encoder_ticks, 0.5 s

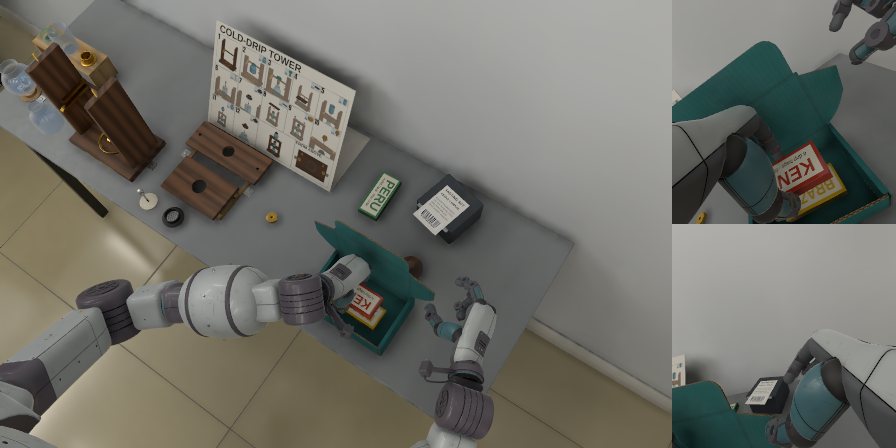R joints 18 23 10 116 46 -48 35, 691 -297 216, 46 66 -59, 88 -40 24, 38, tips 22 17 153, 21 98 155, 9 54 93. L joints 58 17 -60 108 12 -90 56, 642 -102 126, 0 0 -100, -99 12 0, 32, tips 21 -21 153, 22 -92 155, 8 -56 79. Torso joints 506. Base. Camera 290 -377 1461, 33 26 -91, 46 -88 -9
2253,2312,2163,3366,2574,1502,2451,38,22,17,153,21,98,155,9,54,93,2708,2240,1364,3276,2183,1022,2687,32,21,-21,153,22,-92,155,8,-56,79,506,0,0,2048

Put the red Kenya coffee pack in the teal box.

2252,2312,2163,3366,2575,1503,2451,39,22,17,153,21,98,155,9,54,93,2676,2242,1339,3210,2151,1107,2692,17,22,-31,152,23,-82,154,8,-56,79,507,0,0,2048
